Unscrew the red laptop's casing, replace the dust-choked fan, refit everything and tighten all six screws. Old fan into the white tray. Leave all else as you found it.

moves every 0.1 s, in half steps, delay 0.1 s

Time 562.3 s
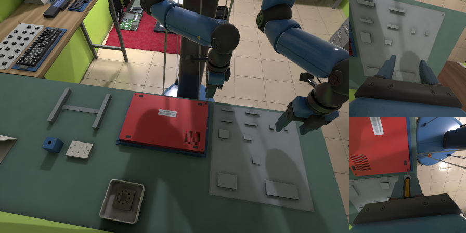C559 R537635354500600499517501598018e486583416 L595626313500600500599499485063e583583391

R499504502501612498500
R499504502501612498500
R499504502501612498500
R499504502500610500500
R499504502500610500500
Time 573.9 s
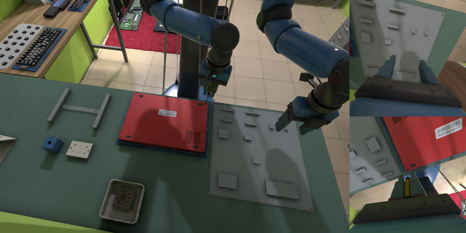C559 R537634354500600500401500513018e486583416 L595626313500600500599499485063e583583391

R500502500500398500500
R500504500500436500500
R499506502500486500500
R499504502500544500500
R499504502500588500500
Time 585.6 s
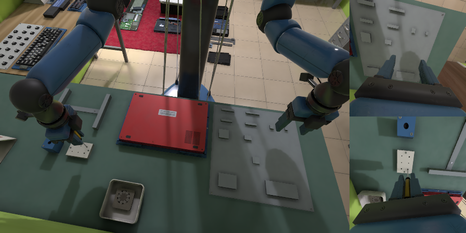C559 R427638308500600500488500599018e455569382 L595626313500600500599499485063e583583391

R500488500
R502484501
R504482501
R506482502
R506488500
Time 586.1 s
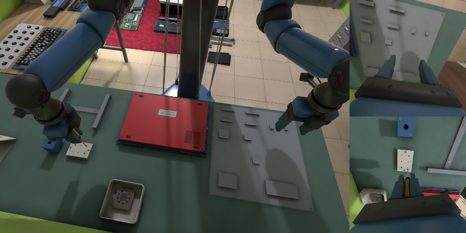C559 R428634308500600500488500599018e456570383 L595626313500600500599499485063e583583391

hold
hold
hold
R507482503500480500500
R520468508500458500500
R542472515500444500500
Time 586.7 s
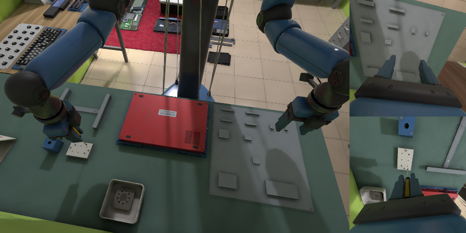C559 R429631309500600500477500597018e457571384 L595626313500600500599499485063e583583391

R559484519500438500500
R566494522500434500500
R569500521500434500500
R571506522501434498500
R566508522501436498500
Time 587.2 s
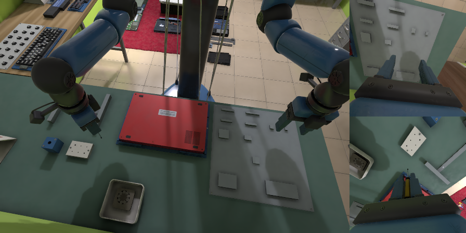C559 R446628314499600500425500567018e465577393 L595626313500600500599500485063e583583391

R555508518500448500500
R542508513500462500500
R522504509501478498500
hold
hold
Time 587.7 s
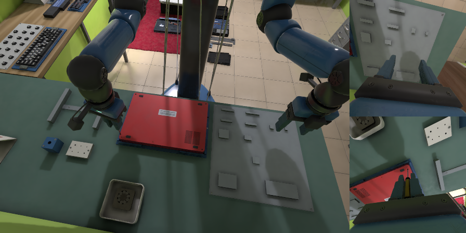C559 R458630318500600500406500535018e469579397 L595626313500600500599500485063e583583391

hold
R500500500
hold
hold
hold
R500504496
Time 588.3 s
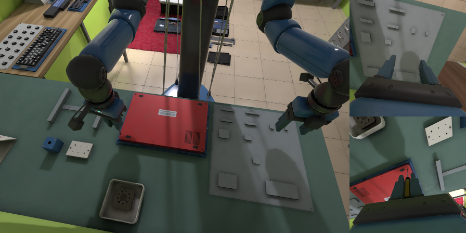C559 R458630318500600500406500535018e468579397 L595626313500600500599500485063e583583391

R499510493
R498512495
R499510497
R500506500
hold
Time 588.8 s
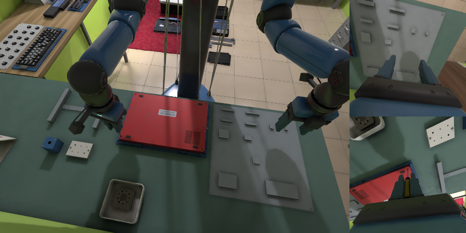C559 R457633316500600500406500535018e468578396 L595626313500600500599499485063e583583391

R501502503
R500504500
R500504500
R500502500
hold
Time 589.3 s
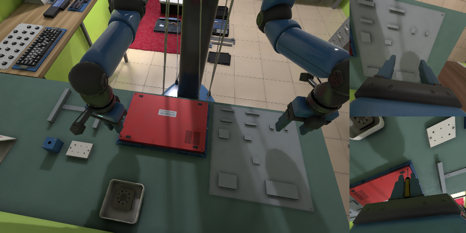C559 R457634317500600500406500535018e468578396 L595626313500600500599499485063e583583391

hold
hold
R500500500
R500502500
R499504502
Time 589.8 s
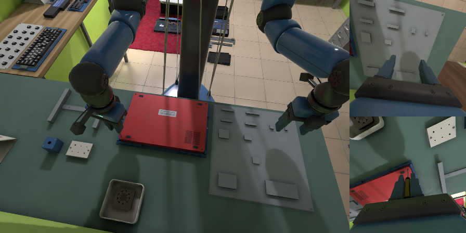C559 R457634317500600500406500535018e468578396 L595626313500600500599499485063e583583391

R499504502499508502500
R499504502499546502500
R499504502500588500500
R499504502500606500500
R499504502500610500500
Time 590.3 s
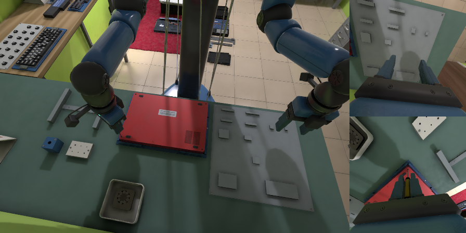C559 R457634317500600499438501579018e469579396 L595626313500600500599500485063e583583391

R500504500501610498500
R500504500501610498500
R500504500500610500500
R500504500500610500500
R500504500501610498500
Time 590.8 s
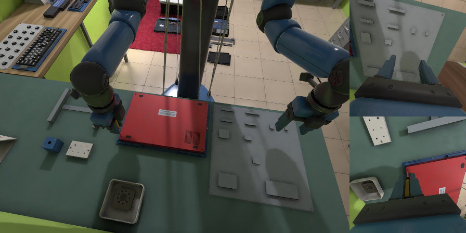C559 R457634317500600499537501593018e468579396 L595626314500600500599500485063e583583391

R500504500501612498500
R500504500500612500500
R500504500500610500500
R500504500500610500500
R500504500500610500500
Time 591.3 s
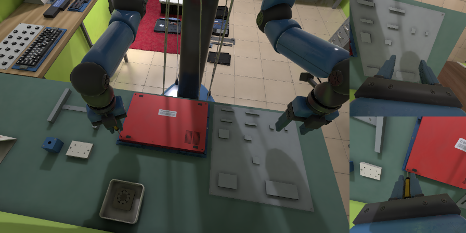C559 R457634317499600500599501515018e468578396 L595626314500600500599500485063e583583391

R500504500498610499500
R500504500498610499500
R500504500499610497500
R500504500499610497500
R500504500500610500500
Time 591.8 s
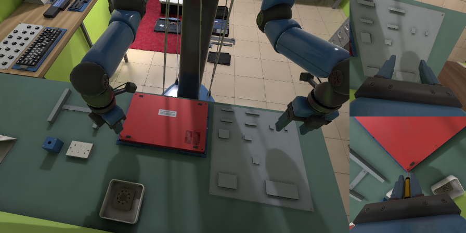C559 R457634317500600499571500429018e468578396 L595626314500600500599499485063e583583391

R500504500500612500500
R500504500500612500500
R500504500498610499500
R500504500498610499500
R500504500498610499500
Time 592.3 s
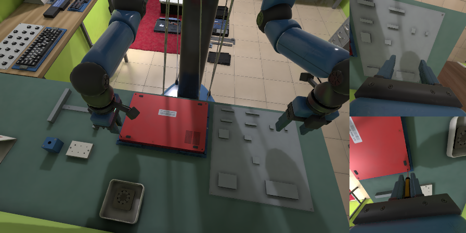C559 R457634317500600499464499407018e468579396 L595626314500600500599500485063e583583391

R498504499500610500500
R498504499500610500500
R500504500500612500500
R500504500500604500500
R500504500500564500500
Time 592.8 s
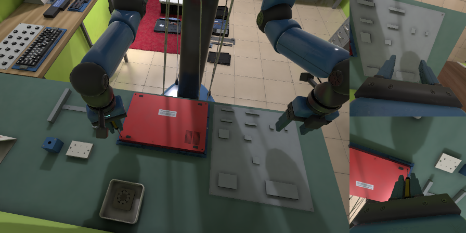C559 R457634317500600500404500474018e468578396 L595626313500600500599500485063e583583391

hold
R499504502500504500500
hold
R500502500
R500498500
R500492500500492500500
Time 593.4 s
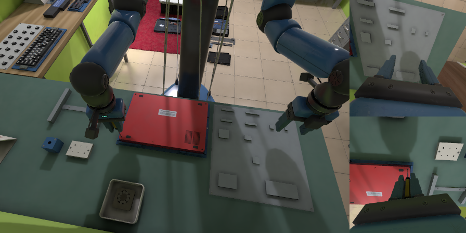C559 R457634317500600500400500492018e468578396 L595626313500600500599500485063e583583391

R499492502498454499500
R499494502500414500500
R499496502500394500500
R500496500500392500500
R500498500500392500500
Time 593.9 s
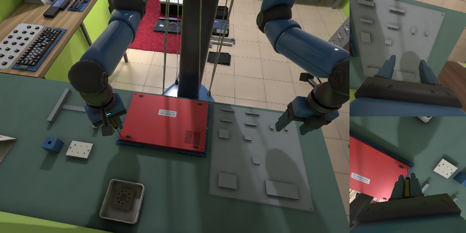C559 R457633317500600500426500433018e468579396 L595626313500600500599499485063e583583391

R500498500500390500500
R500498500500390500500
R502496501500392500500
R502496501500392500500
R499498502500390500500
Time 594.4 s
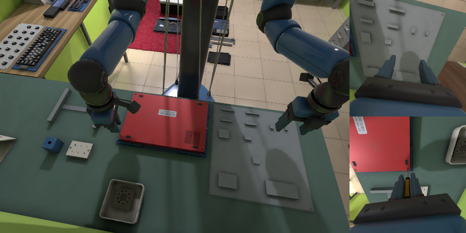C559 R457632317500600500520500402018e468579396 L595626313500600500599499485063e583583391

R499498502500390500500
R500498500500392500500
R500498500499392502500
R502496501499390502500
R502496501500390500500
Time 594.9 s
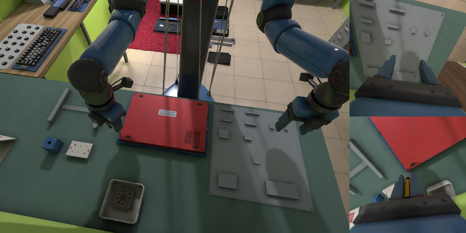C559 R457632317500600499595500469018e469579397 L595626313500600500599499485063e583583391

R499498502500392500500
R499498502500392500500
R502498501500390500500
R500498500500390500500
R500498500499392502500
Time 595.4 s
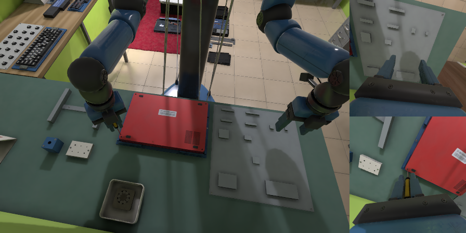C559 R458631317500600499575500566018e468579396 L595626313500600500599499485063e583583391

R499496502499392502500
R501496503500390500500
R501498503500390500500
R500498500499390502500
R500498500499392502500
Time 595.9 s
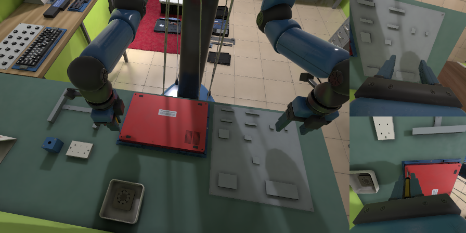C559 R458631318500600499480501598018e469579397 L595626313500600500599499485063e583583391

R500498500500392500500
R499496502500390500500
R499496502500398500500
R501498503500438500500
R502500501500478500500
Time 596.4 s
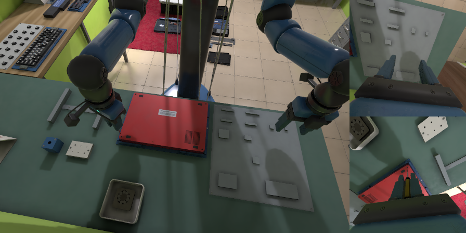C559 R458630318500600499408500539018e469579397 L595626313500600500599499485063e583583391

R500500500
hold
R500500500
R499508497
R497516497
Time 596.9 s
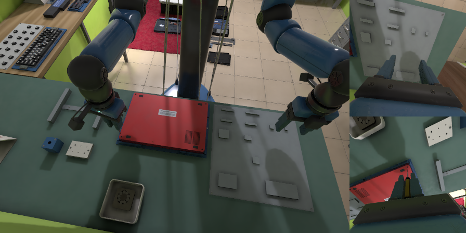C559 R458631317500600499406500535018e469579397 L595626313500600500599499485063e583583391

R497514497
R500512500
R500508500
R500506500500508500500
R500504500500546500500
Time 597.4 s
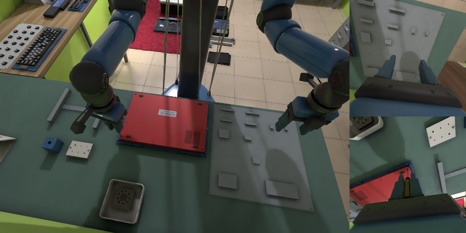C559 R457634317500600499407500536018e468579397 L595626313500600500599499485063e583583391

R500504500502586501500
R500504500502606501500
R500504500500610500500
R500504500500610500500
R500504500500610500500
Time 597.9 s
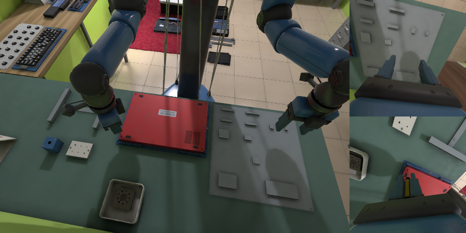C559 R457634317500600500476500597018e468578396 L595626313500600500599500485063e583583391

R498504499500610500500
R498504499500610500500
R498504499500610500500
R498504499501610503500
R498504499501610503500
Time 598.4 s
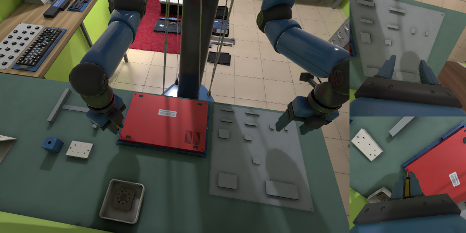C559 R457634317500600500572500570018e468578396 L595626314500600500599500485063e583583391

R499504502500610500500
R499504502500610500500
R499504502500610500500
R499504502500610500500
R499504502502610501500
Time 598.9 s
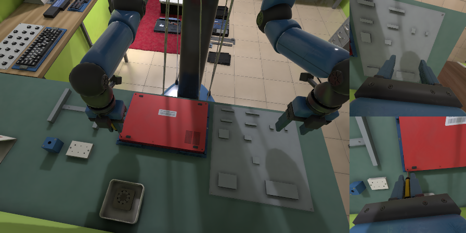C559 R457634317500600500596499473018e468578396 L595626313500600500599500485063e583583391

R497504501502610501500
R499504502502610501500
R499504502500612500500
R499504502499610502500
R499504502500610500500
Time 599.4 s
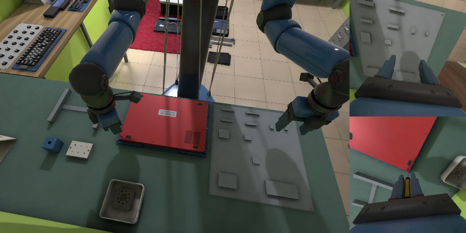C559 R457634317500600500526500403018e468578396 L595626313500600500599500485063e583583391

R499504502502610501500
R499504502502610501500
R499504502502610501500
R499504502500610500500
R499504502500610500500
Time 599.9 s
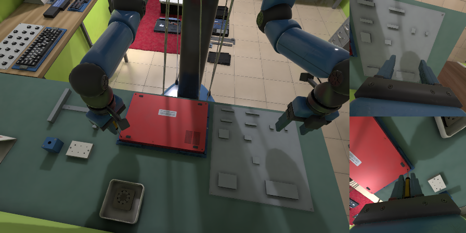C559 R457634317500600500437500422018e468578396 L595626313500600500599500485063e583583391

R499504502500610500500
R499504502502604501500
R499504502502564501500
R499504502499522502500
R499504502499504502500
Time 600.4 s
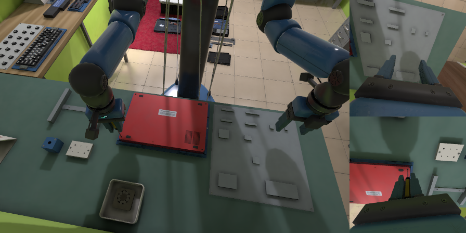C559 R457634317500600500400500491018e468578396 L595626313500600500599500485063e583583391

hold
hold
R499498502
R499494502502492501500
R500494500500454500500
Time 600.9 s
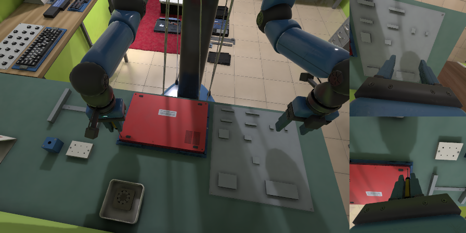C559 R457634317500600500401500490018e468579396 L595626313500600500599499485063e583583391

R501498498500412500500
R500500500500394500500
R500498500501392498500
R500498500501392498500
R500500500500392500500
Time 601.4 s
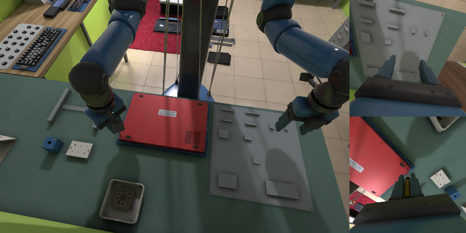C559 R457634317500600500450500413018e468578396 L595626313500600500599499485063e583583391

R500500500500392500500
R500500500500390500500
R500498500501390498500
R499500502501390498500
R500500500500392500500
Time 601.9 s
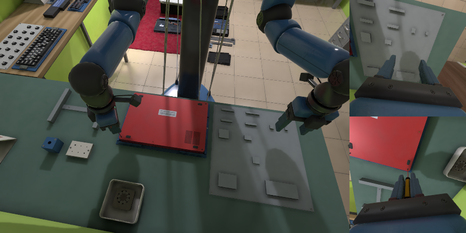C559 R457634317500600501550500413018e468578395 L595626313500600500599500485063e583583391

R500500500500392500500
R500498500500390500500
R500498500500390500500
R502500501500392500500
R502500501501392498500
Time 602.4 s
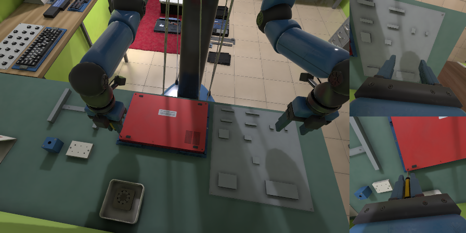C559 R457634317500600500600500499018e468578396 L595626313500600500599499485063e583583391

R499500502501390498500
R500498500498390499500
R500498500498392499500
R500498500500392500500
R499500502500390500500
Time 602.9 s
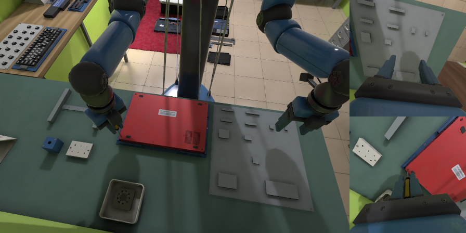C559 R457634317500600500551500586018e468578396 L595626313500600500599499485063e583583391

R500500500500390500500
R500500500500390500500
R500498500500392500500
R499500502500392500500
R499500502498390499500
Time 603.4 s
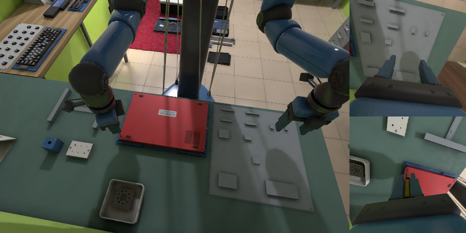C559 R457634317500600500451499587018e468578396 L595626313500600500599499485063e583583391

R502500501498390499500
R500500500500400500500
R500504500500438500500
R500506500500486500500
R500504500500542500500
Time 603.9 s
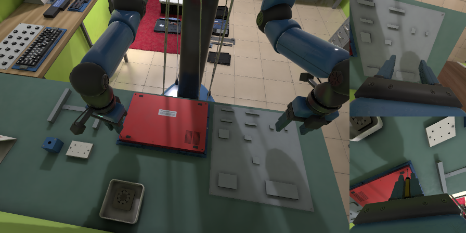C559 R457634317500600500407500537018e468578396 L595626313500600500599499485063e583582391

R500504500500588500500
R500504500500608500500
R500504500500612500500
R500504500500610500500
R500504500500610500500
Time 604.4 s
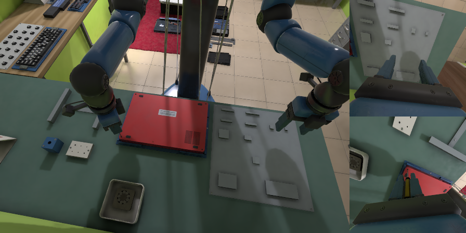C559 R457634317500600500466500594018e468578396 L595626314500600500599500485063e583583391

R500504500500612500500
R500504500500612500500
R500504500500612500500
R498504499500612500500
R498504499500612500500
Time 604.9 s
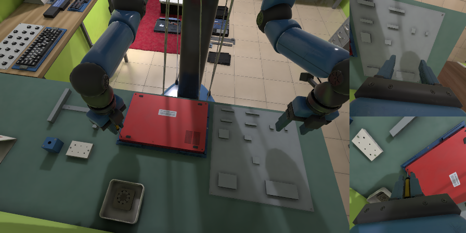C559 R457635317500600500571500570018e468578396 L595626314500600500599500485063e583583391

R498504499500612500500
R499504502500612500500
R499504502500612500500
R499504502502612501500
R500504500502612501500
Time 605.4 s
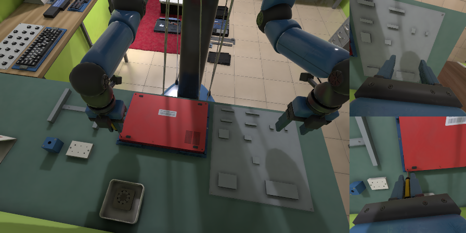C559 R457635317500600500596500474018e468578396 L595626313500600500599500485063e583583391

R499504502502612501500
R499504502500612500500
R499504502500612500500
R499504502500610500500
R499504502500610500500
